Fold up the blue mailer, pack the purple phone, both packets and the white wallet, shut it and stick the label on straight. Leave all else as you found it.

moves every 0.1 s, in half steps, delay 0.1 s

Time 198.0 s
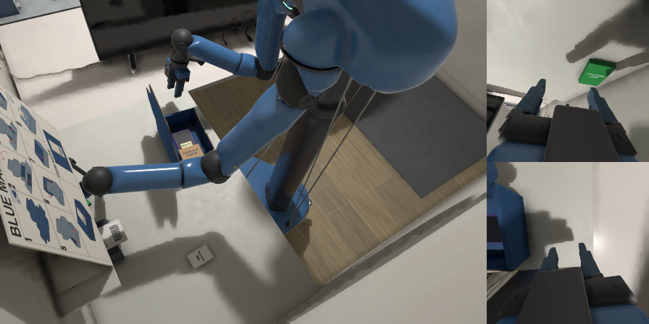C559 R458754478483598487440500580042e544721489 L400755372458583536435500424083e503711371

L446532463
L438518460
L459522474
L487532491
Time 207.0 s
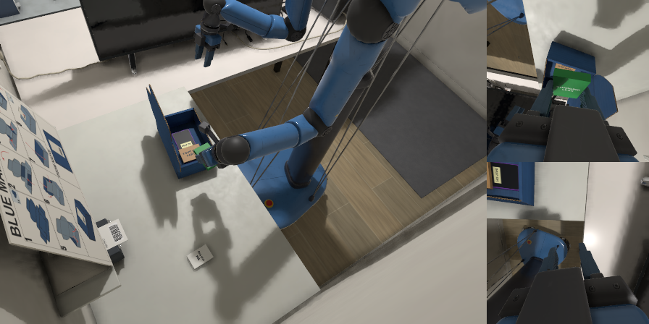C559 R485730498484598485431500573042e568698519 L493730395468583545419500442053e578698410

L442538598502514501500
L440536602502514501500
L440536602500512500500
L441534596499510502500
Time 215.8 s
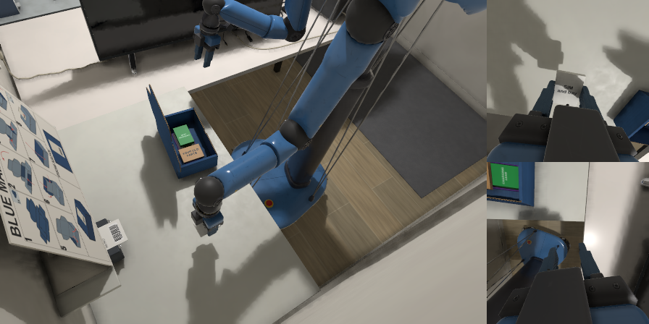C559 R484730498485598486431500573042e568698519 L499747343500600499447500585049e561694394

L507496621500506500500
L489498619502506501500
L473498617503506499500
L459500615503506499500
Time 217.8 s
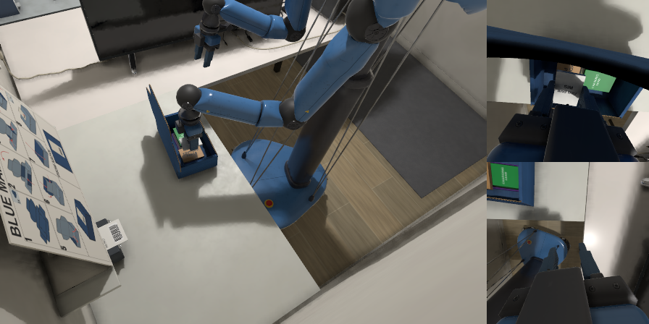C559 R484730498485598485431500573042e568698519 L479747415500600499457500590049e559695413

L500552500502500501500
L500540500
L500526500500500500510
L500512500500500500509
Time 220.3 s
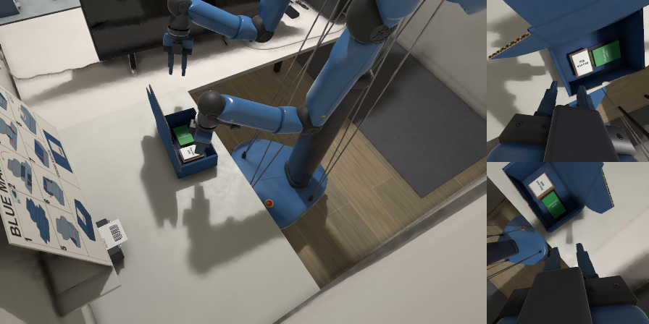C559 R462720468496593465400493493033e535695510 L489731400485599508517495598039e573698410

R443482441495456507500 L524448448492566529500
R439486448498468499500 L515452454488564531500
R433490456504482488500 L495460465488566528500
R435496465506494480500 L474470475489564524500
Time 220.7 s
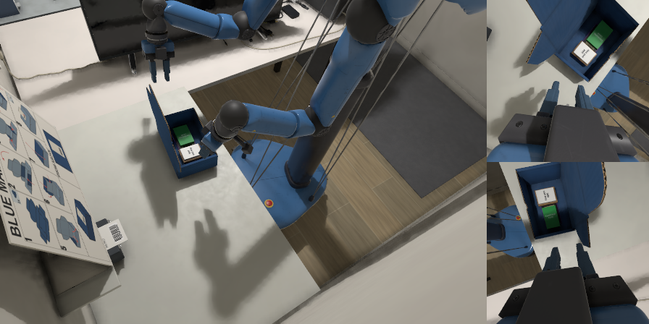C559 R450716455505593462409489460033e518688503 L495719389470594515562508578034e578698410

R459498479505500486500 L444484483491554516500
R485500494 L423494486497542508497
L419498480502524501500
L430498474503508495500
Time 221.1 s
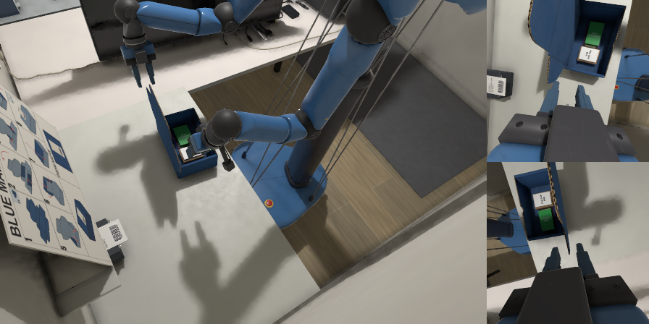C559 R440715450515593466410499457033e505678497 L486715385465591522585521548034e567697404

L455498481
L478498490501500498500
hold
hold
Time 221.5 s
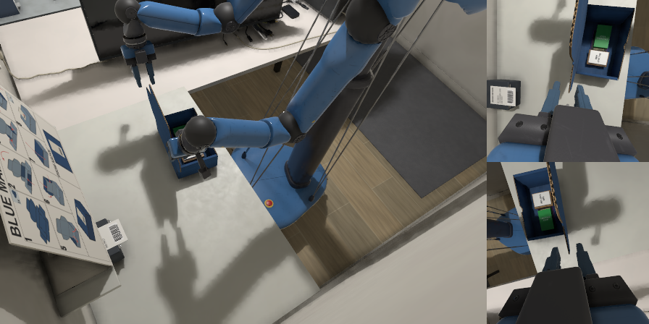C559 R440715450515593465410498457033e505679498 L472715380469591527589518542031e556693398

L500500500
hold
hold
hold
R505518493501500498500 L500518507503500492500
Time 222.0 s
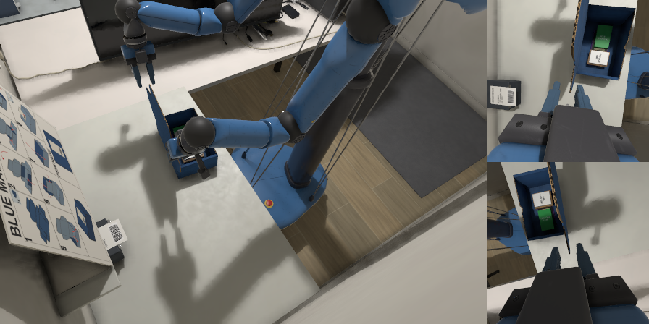C559 R440715450515593465410498457033e505679498 L472715380469591526589518542031e556693398

R509536487502500497500 L499536516507500486500
R510544482502500497500 L496544519510500482500
R507540486502500497500 L496542517509500484500
R504524491 L499524509505500489500
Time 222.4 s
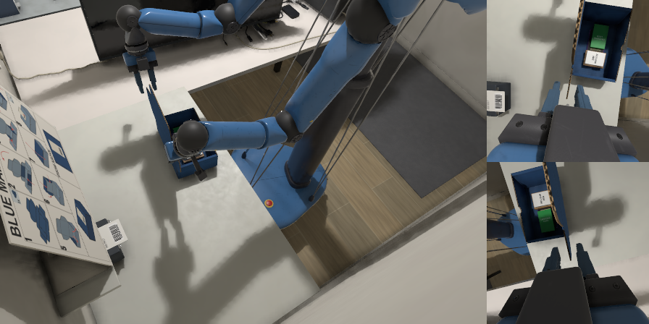C559 R442721448516593466410500457033e506679496 L472720383476592530590510542031e553693398

R502508497 L501506503
hold
hold
hold
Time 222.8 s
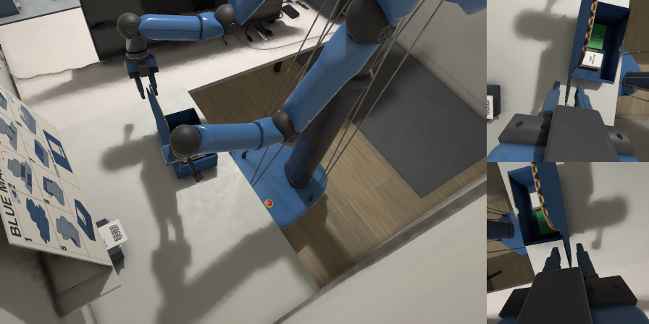C559 R442725447517593467410502457033e506679496 L471725384482593533590502543031e552692398

hold
R500500500500500500467 L500500500500500500469
hold
R500498500
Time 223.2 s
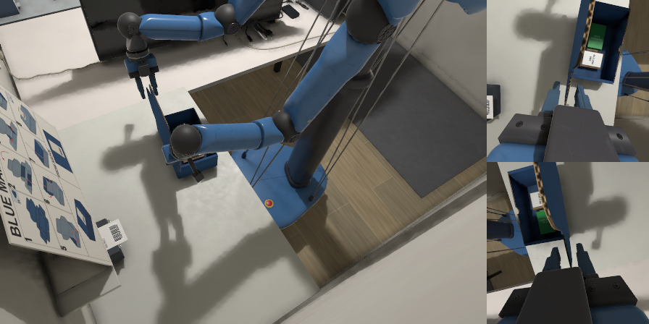C559 R442725447517593467410502457033e506679496 L472725384482593533590503543031e552692398

hold
hold
hold
hold
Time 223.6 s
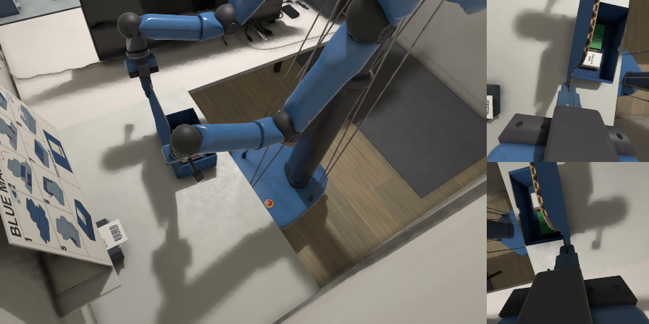C559 R442725447517593467410501457002e506679496 L472725384482593533590502543002e552692398

hold
R507500505499510502500 L505498503498490503500
R516500509495526507500 L516500509499472504500
R523500509494538508500 L523500513498460506500
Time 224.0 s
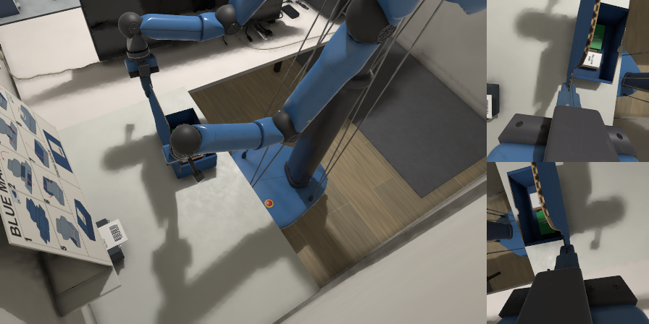C559 R443725447515593466408500460002e508680497 L472725385481593532589502545002e553692398

R523500509494544505500 L523500513500456507500
R521502505495544504500 L518500512500456507500
R518502502495544504500 L514502512500456507500
R518502502493544503500 L512502511503456507500
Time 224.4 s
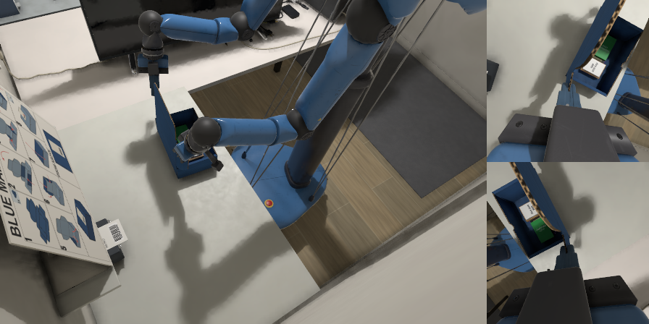C559 R447725448500592461401494486002e520689502 L476725387469592525573506568002e565696404

R519502501492544504500 L513502513503456507500
R519502501492544504500 L513502513502456508500
R520504499491542506500 L514504515500458510500
R520504499489542505500 L513504516502458511500
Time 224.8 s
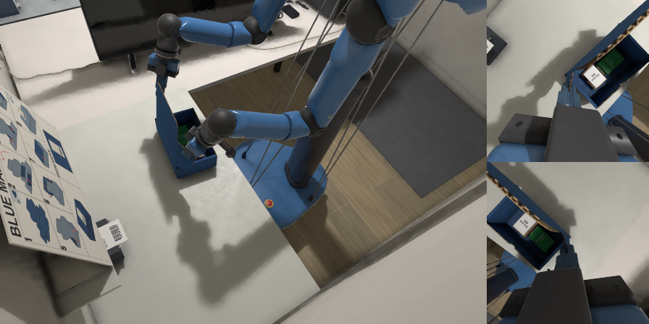C559 R451726449481589459403491524002e532694505 L479726390456589511542510590002e576698410

R520504499489542505500 L513504516502458511500
R518506498488542506500 L510506517504460512500
R519508496487542505500 L510506517504460512500
R519506496487540505500 L509506518505458513500
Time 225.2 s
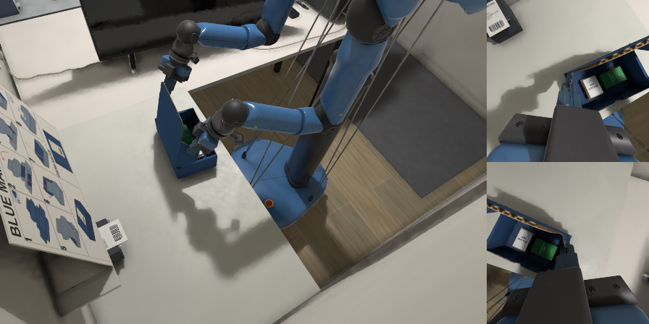C559 R455727448463584461417489555002e544697509 L481727393446584496510511599002e588698414

R518506495487540505500 L508506517505458513500
R516506494485540504500 L506506516507460515500
R516508494483540503500 L504506515507460515500
R515508493483540503500 L504506515507460515500
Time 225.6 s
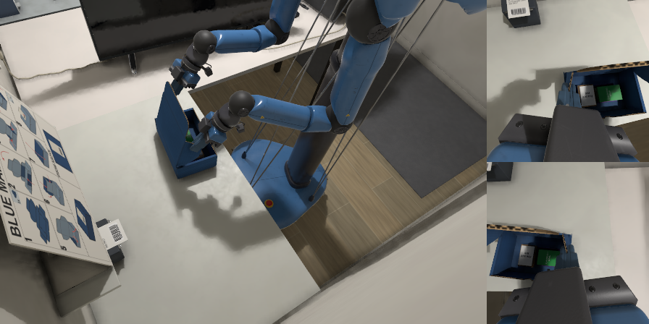C559 R459728447448578466439493579002e553698513 L483728397441578481478507597002e596697413

R516508491483540503500 L504506515510460514500
R517512497480530511500 L507512515505470521500
R521522505480514525500 L517522514493486532500
R525530513481504538500 L525528513484496537500
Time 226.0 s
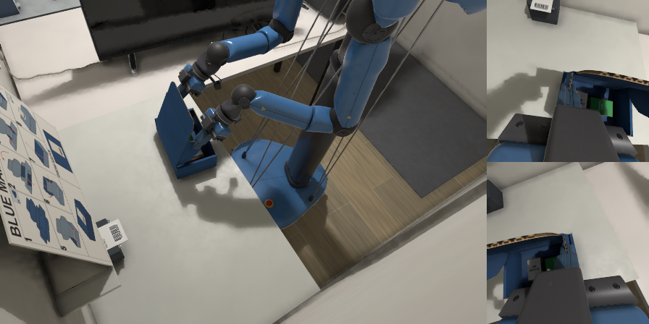C559 R462730446436571473464503593002e558698517 L484730400438571467451497587002e600697410

R527532516483500539500 L528532512481500538500
R523530513483500535500 L525530510483500535500
R514528507485500529500 L515528506487500530500
R508526506489500524500 L509526504489500524500
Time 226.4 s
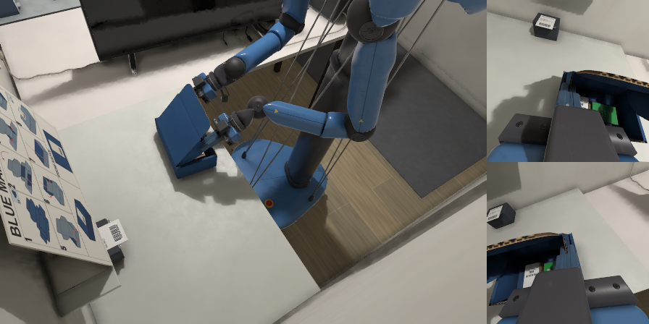C559 R467736449418546465464506593002e568697528 L489736403421546459451495587002e610694403

R507524505490502522500 L509524501490500522500
R509522504490502522500 L509522501490500522500
R509522504491500520500 L509522504491500520500
R507522505491500520500 L508520503492498522500
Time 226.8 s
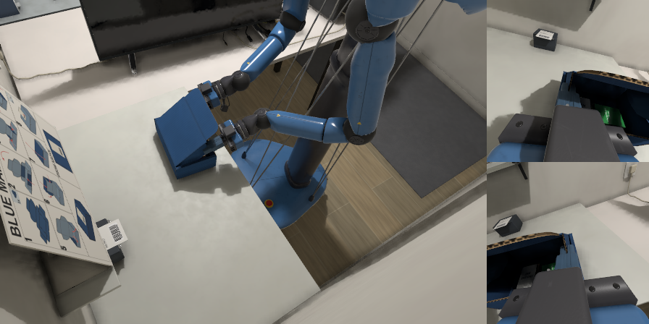C559 R469742450411527462462507592002e568697530 L491741403414526456453494588002e609694401

R506518502491500516518 L506516502493500517518
L502508501497500508500
hold
hold
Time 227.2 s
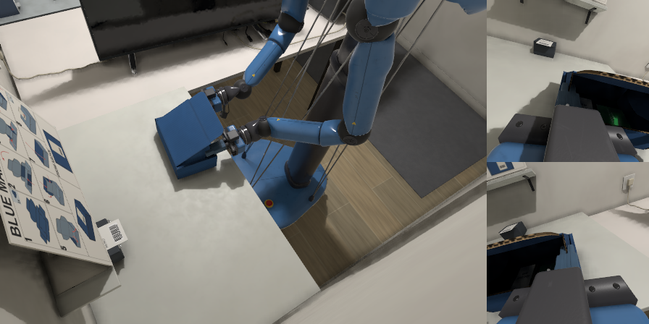C559 R471745450409514461461507592002e567697528 L492745404412514455454493588002e606695401

R500500500500500500500
hold
R511496505501500498500 L511496505501500498500
R533486515502500494500 L535486517502500494500
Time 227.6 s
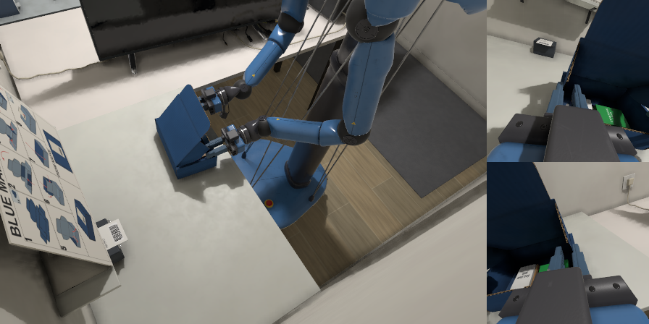C559 R471745450409514461461507592020e567697528 L492745404412514455454492588020e605695401

R553478522503500492500 L552478526503500492500
R560476526503500492500 L559476531505500493500
R544474531497510486503 L550480515501496484508
R509474536483528471500 L531488480492486465500
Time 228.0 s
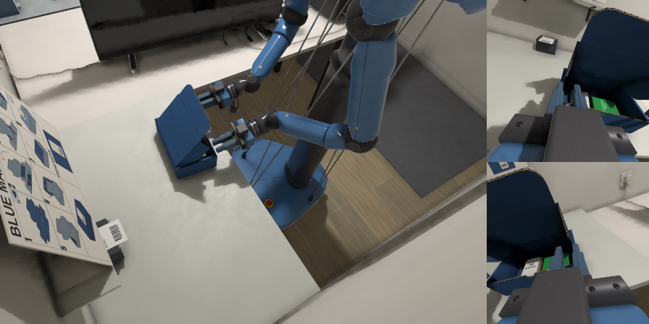C559 R481741454410520461462508592020e571695538 L502741409413519455453492588020e608692391

R486476539472542459505 L518494456488480450516
R481480542469546450500 L514496451493482444500
R484480540468546444505 L515496454500486444522
R488480535465542442500 L515494457506490446500
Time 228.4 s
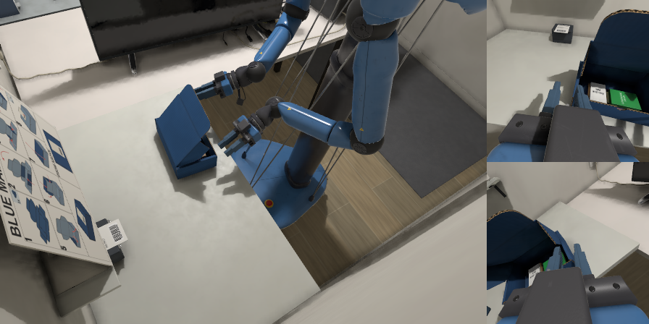C559 R480736463411541480493531595025e573694541 L507739402429543444445515582036e612691391

R491482530462536440500 L513494460509496448508
R491482520460528438500 L508496464513502453500
R490480508458518442503 L500496468518510459508
R489480498455508445500 L493496471522518464500
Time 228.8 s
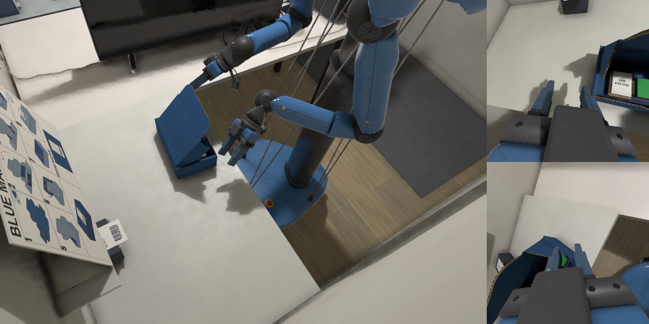C559 R478732470433573486537549579027e575696533 L510738393454570446451530582052e614692403

R489480488453496448500 L487496474522526469500
R490478479450486453500 L481496478521532476500
R490476472447476457500 L475494480523540484500
R491474464443464459500 L470492484520548492500
